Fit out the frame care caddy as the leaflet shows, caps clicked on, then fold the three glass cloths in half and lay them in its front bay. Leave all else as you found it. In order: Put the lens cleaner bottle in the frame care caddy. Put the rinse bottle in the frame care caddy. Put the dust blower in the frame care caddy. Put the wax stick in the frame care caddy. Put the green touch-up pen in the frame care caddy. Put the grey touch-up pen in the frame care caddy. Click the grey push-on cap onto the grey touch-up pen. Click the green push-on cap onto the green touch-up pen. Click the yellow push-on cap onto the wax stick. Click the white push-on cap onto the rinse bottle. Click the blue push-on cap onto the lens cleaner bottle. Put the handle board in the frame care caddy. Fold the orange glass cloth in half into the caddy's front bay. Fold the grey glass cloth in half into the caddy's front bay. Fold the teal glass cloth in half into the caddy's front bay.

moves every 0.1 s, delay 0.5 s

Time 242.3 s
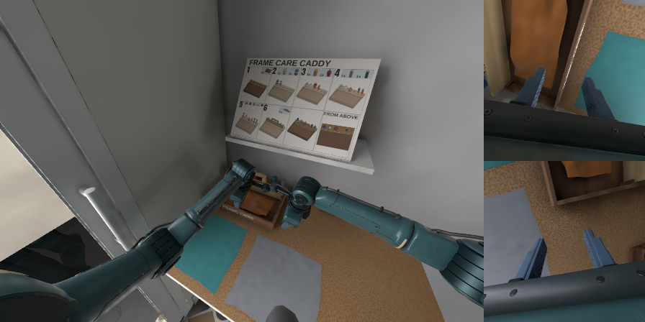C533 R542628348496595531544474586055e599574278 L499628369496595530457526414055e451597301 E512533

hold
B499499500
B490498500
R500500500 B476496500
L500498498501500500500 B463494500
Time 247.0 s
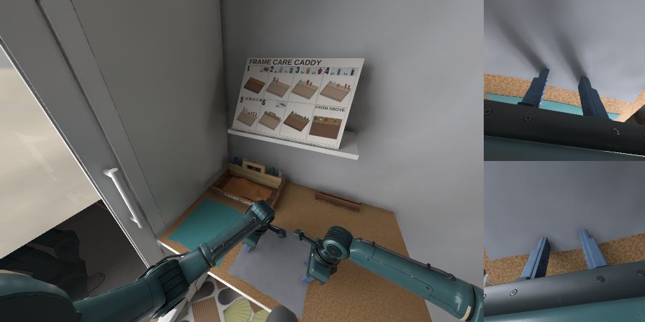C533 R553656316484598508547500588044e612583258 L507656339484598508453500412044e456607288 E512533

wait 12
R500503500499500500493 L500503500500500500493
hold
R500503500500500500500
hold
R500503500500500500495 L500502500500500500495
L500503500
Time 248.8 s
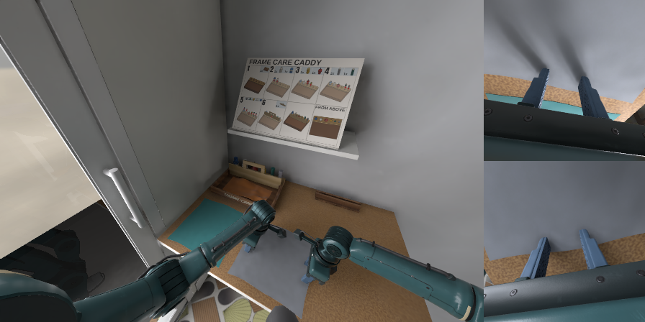C533 R553656316485598508547500588044e611583258 L507656339484598508453500412044e456607288 E512533

hold
hold
R500504500500500500494 L500503500500500500494
hold
hold
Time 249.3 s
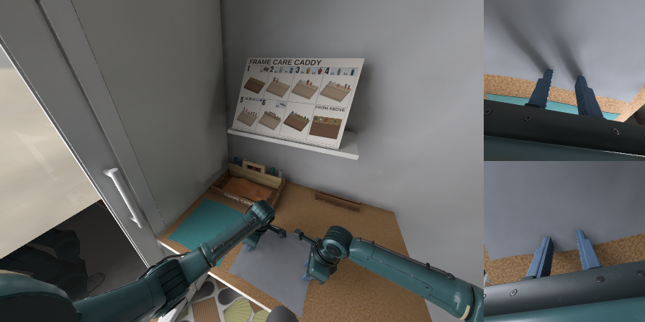C533 R553656316485599508547500588034e611583258 L507656339484598508453500412033e456607288 E512533

R501503500
R501503500499500500494 L500503501500500500494
hold
hold
hold
R500504499500500500495 L500503500500500500495
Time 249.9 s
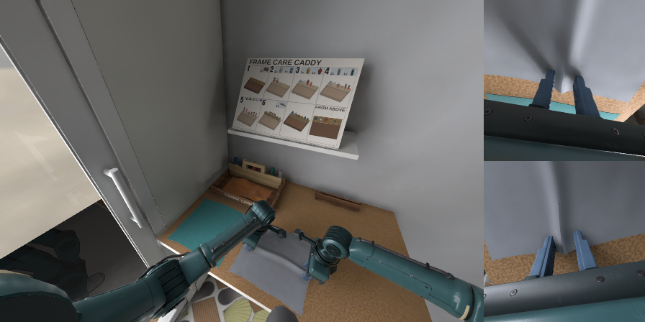C533 R553656316485598508547500588028e611583259 L507656339484598508453500412028e456607288 E512533

hold
R500503499
hold
R500504499500500500491 L500504500500500500491
R500504499500500500491 L500503500500500500491
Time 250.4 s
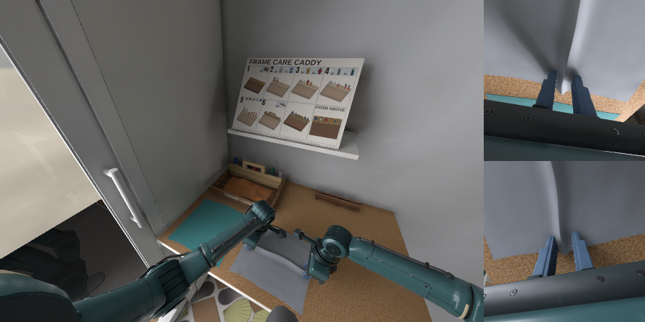C533 R553656316485599508547500588019e611583259 L507656339484598508453500412018e456607288 E512533

R501503499499500500495 L499503500499500500495
L499504500499500500495
R501504500
R501504500500501500500 L499503500
hold
R501503500500500500500
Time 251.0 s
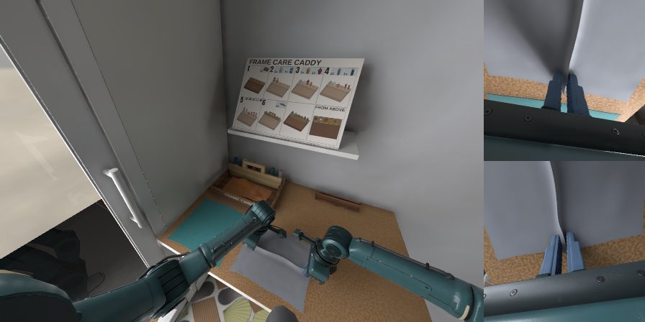C533 R552656316485598508547500589009e611583259 L507656339484598509453500412005e456607288 E512533

L499504500
hold
L499503500
hold
R501504500
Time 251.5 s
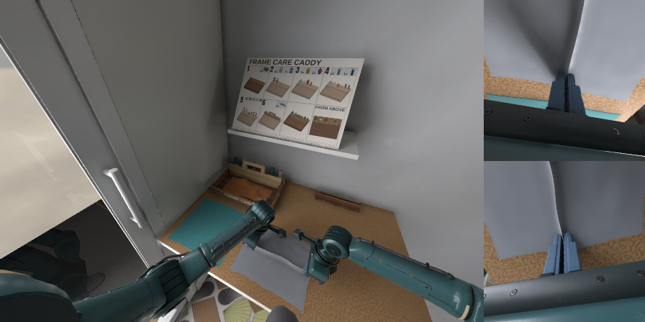C533 R552656316485598508547500588003e611583258 L507656339485598508453500412002e456607288 E512533

L499504500
R501503500
hold
L499503500
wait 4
R501504500 L499504500
hold
R501503500
L499503500
hold
hold
hold
L499504500
R501504500
hold
L499503500
R501503500
hold
L499504500
hold
L499503500
hold
R501504500
hold
R501503500 L499504500
hold
hold
L499503500
hold
R501504500
hold
R501503500 L499504500
hold
hold
L499503500
hold
R501504500
hold
hold
R501500500501500499500 L499499500501499499500
R501495500502500499500 L500494500502499499500
R500487501504500498500 L500487501504500498500
R500482501505500497500 L500481500505500498500
R500480500505500497500 L500480500505500497500
R500480500505501498500 L500480501505500497500
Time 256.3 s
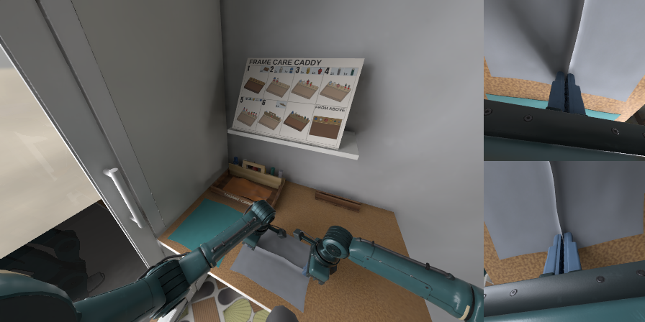C533 R552656316485598508547500588003e611583258 L507656339485598508453500412002e456608287 E512533

R500480500505500498500 L500480501505500498500
R500481500505500497500 L501480500505500498500
R500481500506500497500 L501480500505500497500
R499480500505500497500 L500480501506500497500
R500480500505500497500 L500480501506500497500
